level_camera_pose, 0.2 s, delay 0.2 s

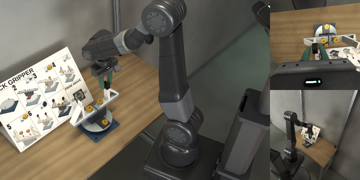R -122 915 946, 0 100 0, -70 0 -72, 32. Base. Camera 1131, 0 71 70, 100 0 0
R469729487500600500430500428032 B500500500

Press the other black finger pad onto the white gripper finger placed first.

R470723487500600500431500428032
